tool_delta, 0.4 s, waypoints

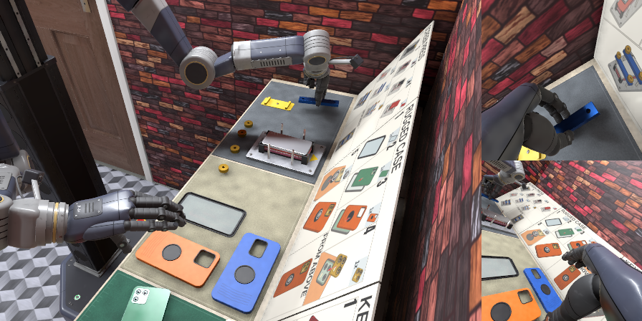R -169 492 391, 51 85 15, 81 -53 24, 96, tips 15 -12 123, 21 106 124, 4 106 125, -13 107 122, -28 104 102. L 219 589 954, 0 100 0, -28 0 -96, 18, tips 15 -29 125, 24 -62 125, 7 -62 125, -9 -40 59, -21 -39 53. Base. Camera 635, -2 66 75, 100 3 0

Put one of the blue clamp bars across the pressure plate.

R500500500 L500508471500500513485t501489497i499505498m500507497r499498498l500499498 B500500500
